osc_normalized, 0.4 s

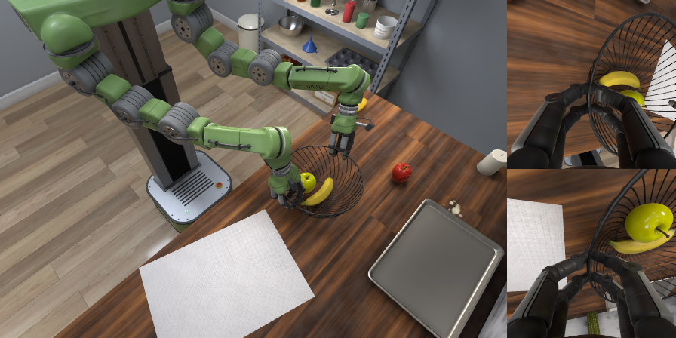R 734 33 128, 28 8 -96, 15 98 12, 0, tips 19 -7 147, 18 8 147, -18 5 146, -18 -5 147. L 734 289 127, 30 -33 -89, 7 -93 37, 0, tips 18 1 146, 18 -3 146, -18 -6 146, -18 6 146. Camera 956 -330 922, -41 38 -83, 69 72 -1

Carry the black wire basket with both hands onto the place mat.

[-0.002, 0.003, 0.072, 0.000, 0.000, 0.000, 1.00, 0.000, 0.000, 0.000, 0.000, 0.000, 0.000, 0.000, 0.000, 0.000, 0.000, 0.000, 0.000, -0.002, 0.001, 0.070, 0.000, 0.000, 0.000, 1.00, 0.000, 0.000, 0.000, 0.000, 0.011, -0.007, 0.000, 0.007, -0.007, 0.000, -0.005, -0.008]
